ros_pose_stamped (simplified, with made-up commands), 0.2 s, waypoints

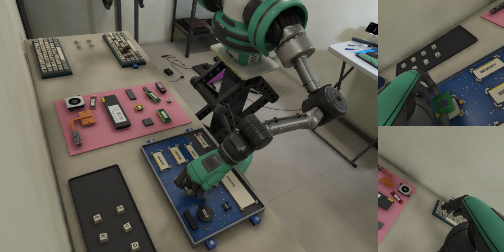R 490 -86 290, 0 0 -100, 100 0 0, 96, tips 15 -12 123, 21 106 124, 4 106 125, -13 107 122, -28 104 102. L 489 506 49, -1 -16 -99, -100 -6 2, 20, tips 16 -22 107, 17 -69 108, 6 -45 63, -11 -42 56, -22 -42 51. Base. Camera 749 826 620, -41 -61 -67, -89 44 14
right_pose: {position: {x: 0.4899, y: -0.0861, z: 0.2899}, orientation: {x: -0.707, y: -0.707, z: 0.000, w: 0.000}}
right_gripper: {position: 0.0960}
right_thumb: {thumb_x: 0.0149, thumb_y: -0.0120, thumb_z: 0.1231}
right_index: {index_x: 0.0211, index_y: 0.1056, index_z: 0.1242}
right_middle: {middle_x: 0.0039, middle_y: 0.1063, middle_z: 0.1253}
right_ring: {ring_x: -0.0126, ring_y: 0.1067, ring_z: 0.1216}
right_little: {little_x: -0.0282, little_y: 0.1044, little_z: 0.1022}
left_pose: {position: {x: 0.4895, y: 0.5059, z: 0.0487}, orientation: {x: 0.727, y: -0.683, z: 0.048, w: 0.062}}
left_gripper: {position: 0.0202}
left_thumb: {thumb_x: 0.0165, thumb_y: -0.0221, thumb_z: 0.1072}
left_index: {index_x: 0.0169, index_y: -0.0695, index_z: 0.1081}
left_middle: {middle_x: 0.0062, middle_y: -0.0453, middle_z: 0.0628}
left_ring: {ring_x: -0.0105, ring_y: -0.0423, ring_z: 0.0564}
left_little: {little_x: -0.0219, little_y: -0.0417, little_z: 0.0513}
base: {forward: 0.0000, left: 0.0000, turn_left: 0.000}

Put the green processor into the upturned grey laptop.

right_pose: {position: {x: 0.4897, y: -0.0863, z: 0.2900}, orientation: {x: -0.707, y: -0.707, z: 0.000, w: 0.000}}
left_pose: {position: {x: 0.4891, y: 0.5058, z: 0.0401}, orientation: {x: 0.727, y: -0.682, z: 0.047, w: 0.060}}
left_gripper: {position: 0.0048}
left_thumb: {thumb_x: 0.0166, thumb_y: -0.0277, thumb_z: 0.1050}
left_index: {index_x: 0.0179, index_y: -0.0622, index_z: 0.1056}
left_middle: {middle_x: 0.0062, middle_y: -0.0449, middle_z: 0.0631}
left_ring: {ring_x: -0.0107, ring_y: -0.0426, ring_z: 0.0561}
left_little: {little_x: -0.0214, little_y: -0.0413, little_z: 0.0520}
